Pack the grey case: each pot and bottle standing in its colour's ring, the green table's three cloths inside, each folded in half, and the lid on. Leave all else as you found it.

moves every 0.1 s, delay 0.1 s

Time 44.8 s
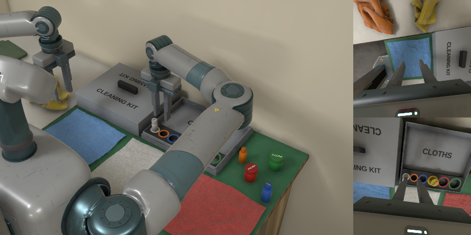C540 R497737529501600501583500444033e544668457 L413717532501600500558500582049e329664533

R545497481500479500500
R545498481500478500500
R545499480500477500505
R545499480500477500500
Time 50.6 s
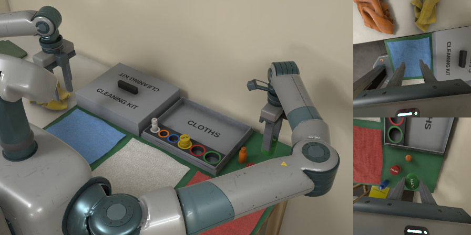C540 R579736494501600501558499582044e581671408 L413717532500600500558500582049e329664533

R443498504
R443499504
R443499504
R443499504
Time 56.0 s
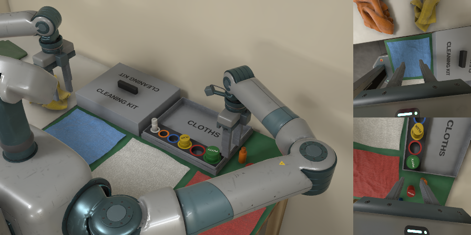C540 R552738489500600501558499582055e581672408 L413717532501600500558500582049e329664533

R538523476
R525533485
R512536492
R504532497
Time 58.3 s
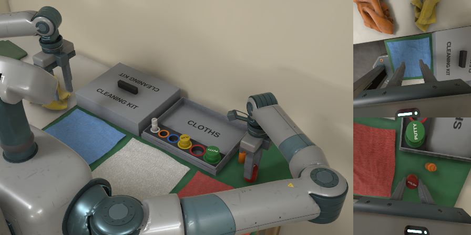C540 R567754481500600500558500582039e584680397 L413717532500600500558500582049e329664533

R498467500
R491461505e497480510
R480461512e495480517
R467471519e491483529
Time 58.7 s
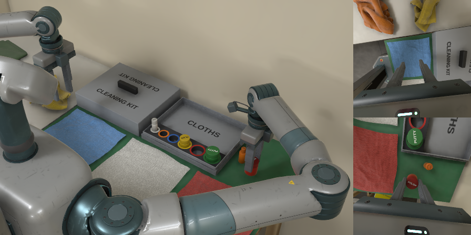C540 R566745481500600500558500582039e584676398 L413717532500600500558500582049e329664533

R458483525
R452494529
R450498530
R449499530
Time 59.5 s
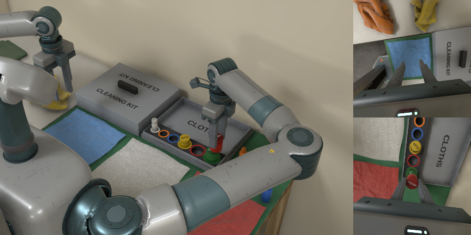C540 R538737499500600500558500582039e574672422 L413717532500600500558500582049e329664533

R470517517
R483521510
R492520504
R497513501
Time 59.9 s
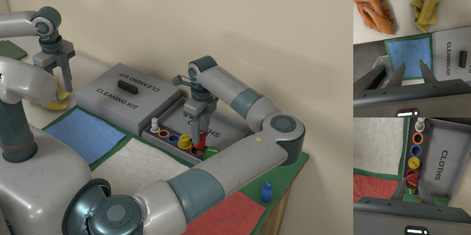C540 R526742506500600500558500582039e568673432 L413717533501600500558500582049e329664533

R499507499
hold
hold
hold
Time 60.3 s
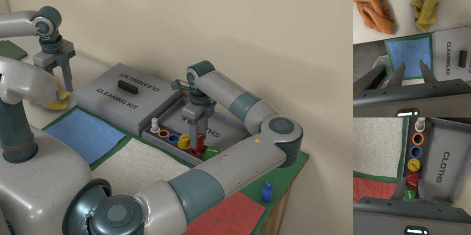C540 R525746507500600500558500582039e568675433 L413717532501600500558500582049e329664533

hold
R500500498
R500502498
R500504498
R501505499
R501506499
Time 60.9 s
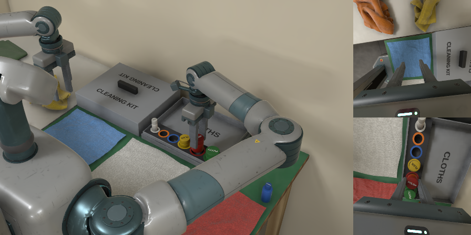C540 R525746506500600500558500582039e568676433 L413717532501600500558500582049e329664533

R501506499
R500506499
R500506499
R500506499
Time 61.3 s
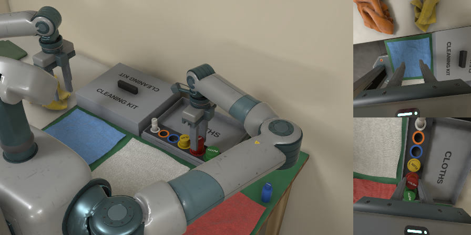C540 R525749507500600500558500582039e568677433 L413717532501600500558500582049e329664533

R500506499
R500506499
R500506499
R500506498
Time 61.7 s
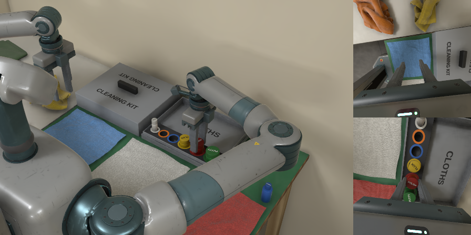C540 R525751507500600500558500582039e568679433 L413717532501600500558500582049e329664533

R500506498
R500504499
R500502499
hold
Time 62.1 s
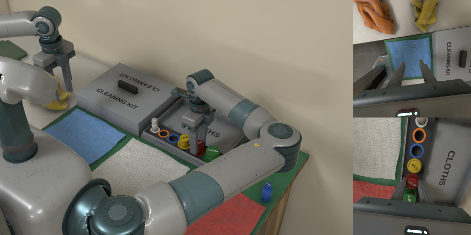C540 R525753506500600500558500582039e568680433 L413717532501600500558500582049e329664533

hold
R500499499
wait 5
R500499499501500500511
hold
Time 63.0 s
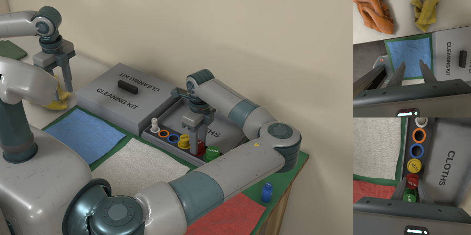C540 R525753507500600500558500582039e568680433 L413717532501600500558500582049e329664533

hold
hold
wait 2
R500494498
R500487498
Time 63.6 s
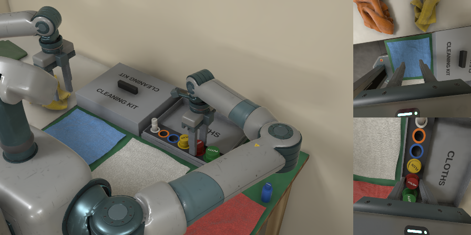C540 R525753507500600501558499582050e568680433 L413717532501600500558500582049e329664533

R501477499
R504470498
R514466496
R526466494500500500497
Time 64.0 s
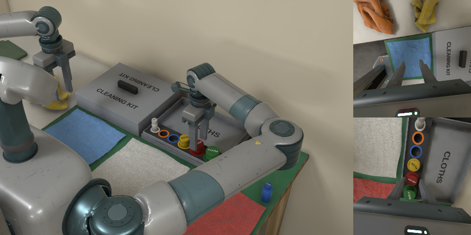C540 R526746506500600501558499582050e568677432 L413717532501600500558500582049e329664533

R539474492
R547485490
R552495489e513496478
R554498489500500500495
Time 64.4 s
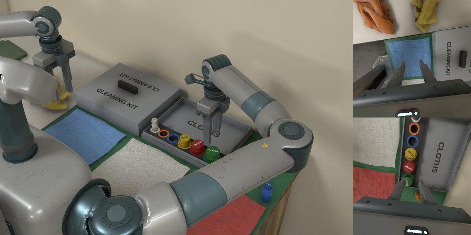C540 R538738504500600501558499582047e572673427 L413717532501600500558500582049e329664533

R554500489
R553503489
R545515490
R534528493
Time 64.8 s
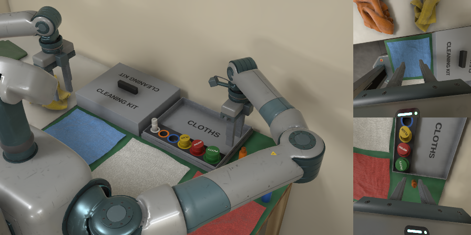C540 R555739501500600501557500582042e576672419 L413717532501600500558500582049e329664533

R520536495
R509537497
R503531498
R500524499
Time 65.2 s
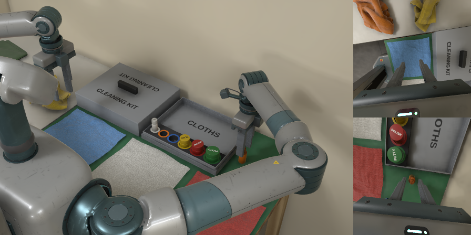C540 R562750500500600500557500582042e578678416 L413717532501600500558500582049e329664533

R500514499
hold
hold
R500499499
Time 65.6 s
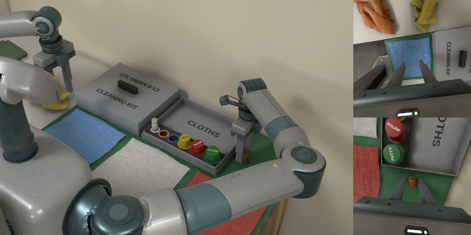C540 R562755500500600501558500582042e578682416 L413717532501600500558500582049e329664533

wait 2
R500499499500500500495
hold
R500499499500500500495
hold
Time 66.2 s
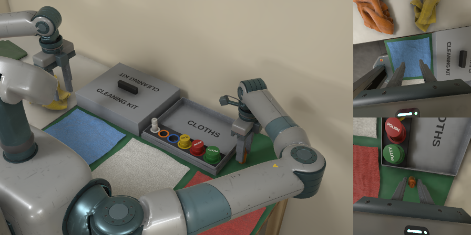C540 R562755500500600501558500582032e578682416 L413717532501600500558500582049e329664533

R500499499500500500495
hold
R500499499500500500495
hold
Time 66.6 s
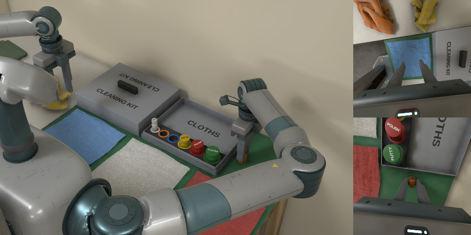C540 R563755500500600500558500582024e578682416 L413717532501600500558500582049e329664533

R500499499500500500495
hold
R500499499500500500495
R500499499500500500504
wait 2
R500493499
R500485499e500490502 Le501500501
R500475499
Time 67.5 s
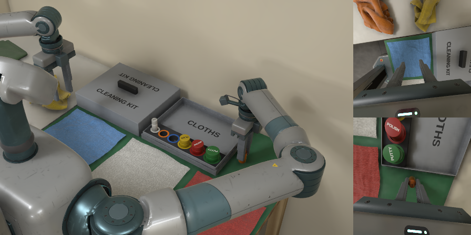C540 R563755500500600500558500582024e578682416 L413717532501600500558500582049e329664533

R499467499
R494459500
R486455504
R472463510
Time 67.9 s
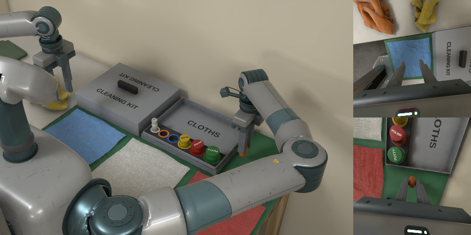C540 R562746500500600500558500582024e578676416 L413717532501600500558500582049e329664533

R460476515e486486527
R451490519
R447496521
R446499521
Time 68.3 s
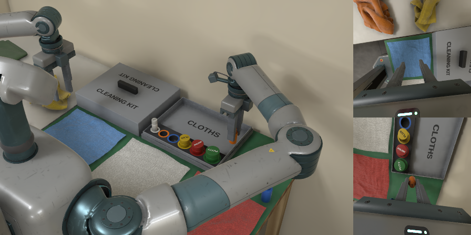C540 R551736505500600500558500582024e574671422 L413717532500600500558500582049e329664533

R446499521
R446499521e475498536
R446499521
R446499521
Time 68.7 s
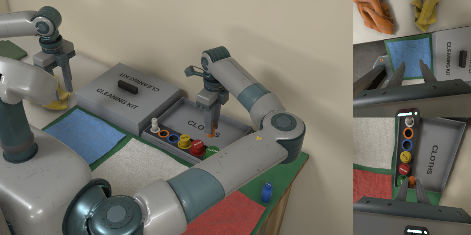C540 R534736512500600500558500582024e567671434 L413717532500600500558500582049e329664533

R446499520
R446499521
R446500521
R446502521e465501533
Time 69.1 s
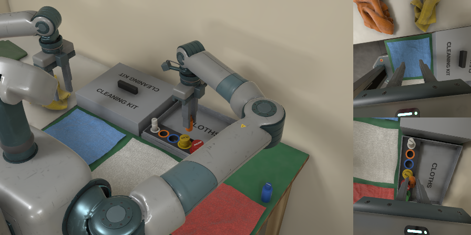C540 R516736519500600500558500582024e558670445 L413717532501600500558500582049e329664533

R449507519e466503530
R461516514
R475524509
R488526504
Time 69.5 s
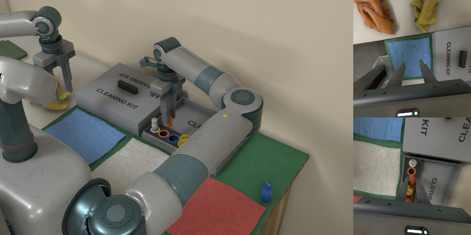C540 R499738526500600500557500582024e547671455 L413717533501600500558500582049e329664533

R496522501
R500514499
hold
R500501499
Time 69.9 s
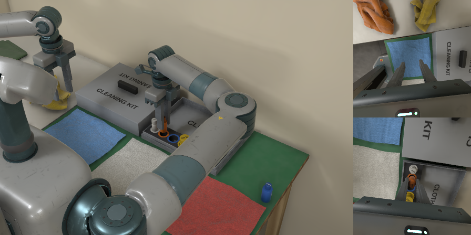C540 R496746527500600500558500582024e545676457 L413717532500600500558500582049e329664533

hold
hold
R500500498
R501502498
R501504498
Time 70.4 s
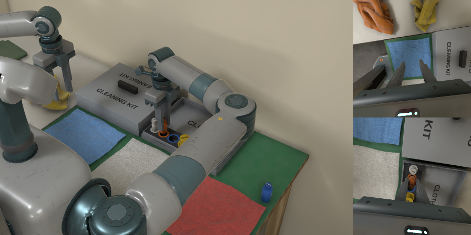C540 R496747527500600500558500582024e545676457 L413717532501600500558500582049e329664533

R501506498
R500506498
R500506498
R500506499
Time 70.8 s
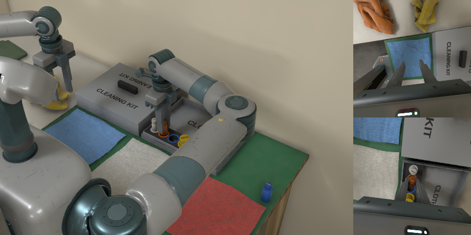C540 R496749527500600500558500582024e545678457 L413717532501600500558500582049e329664533

R500506499
R500506499
R500506499
R501506499
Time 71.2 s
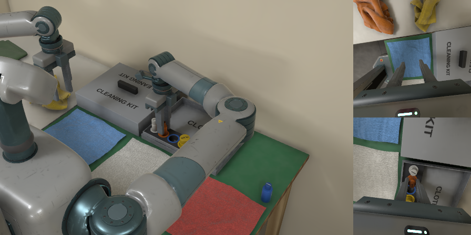C540 R496751527500600500558500582024e545679457 L413717532501600500558500582049e329664533

R501506499
R500506499
R500506498
R500505499
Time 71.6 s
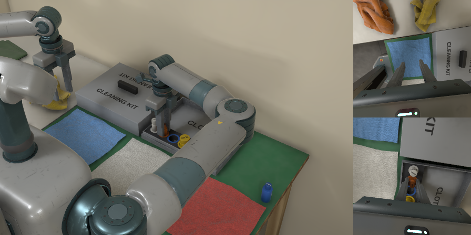C540 R496754527500600500558500582024e545681457 L413717532501600500558500582049e329664533

hold
R500499499
hold
hold
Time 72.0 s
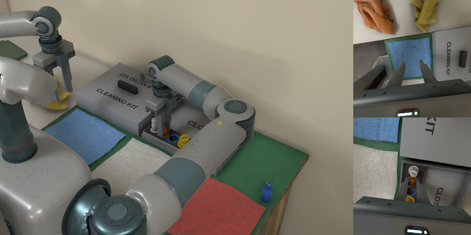C540 R496754527500600500558500582024e545681457 L413717532501600500558500582049e329664533

hold
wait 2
R500499498500500500511
hold
hold
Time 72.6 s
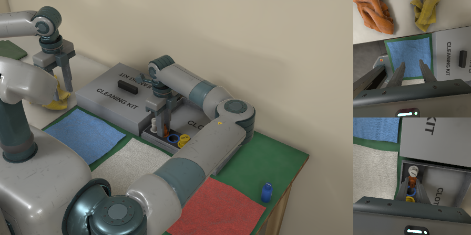C540 R496754527500600500558500582035e545681457 L413717532501600500558500582049e329664533

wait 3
R500492499
R500485499
R501473499
R503466497
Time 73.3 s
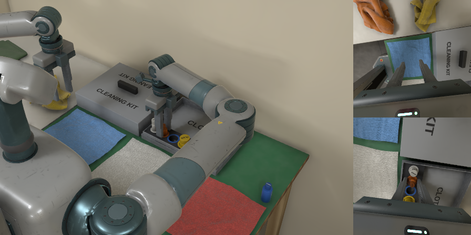C540 R496752527500600500558500582035e545680457 L413717532501600500558500582049e329664533

R512461489
R523462479
R535470469e533483470
R542479463500500500503e537488465
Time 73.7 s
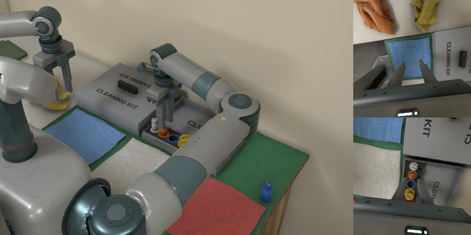C540 R499741525500600500558500582035e548674454 L413717533501600500558500582049e329664533

R546489459e540494459
R547495459e538498458
R547498458
R547500458
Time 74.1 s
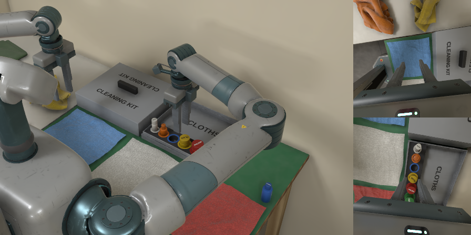C540 R513736513500600501557499582038e561671442 L413717532501600500558500582049e329664533

R547499458
R547499458500500500503
R547499458
R548499458e525500450
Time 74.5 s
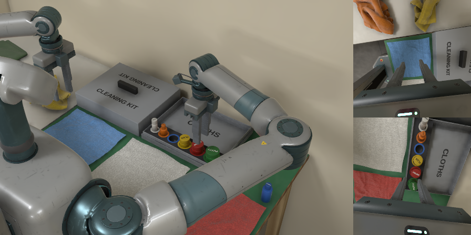C540 R529736500500600501558499582041e572672426 L413717532501600500558500582049e329664533

R548500459
R548499459
R547500459
R547499458499500500503
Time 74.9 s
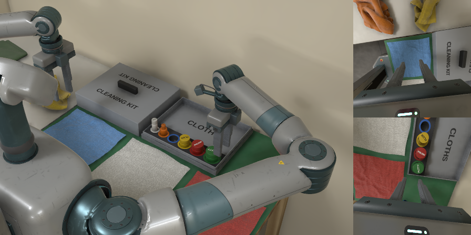C540 R545736486500600501558499582041e581672409 L413717532501600500558500582049e329665533

R547500458
R547499458e511502450
R547500458e508499452
R546502460
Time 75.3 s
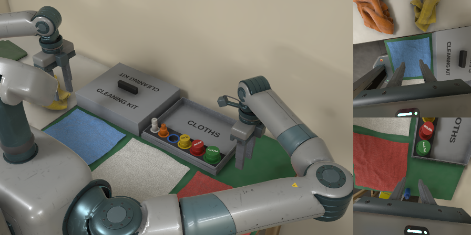C540 R560736473500600500557500582044e585673392 L413717532501600500558500582049e329665533

R540515465
R531528473
R519538483
R509541491
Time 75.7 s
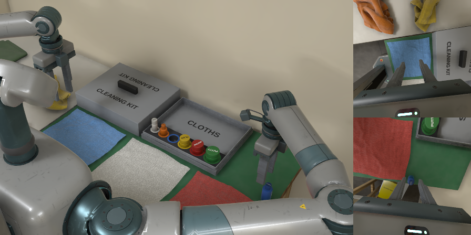C540 R574740462500600500557500582044e587675377 L413717532501600500558500582049e329665533

R502535497
R500527499
R499515500
R499507499
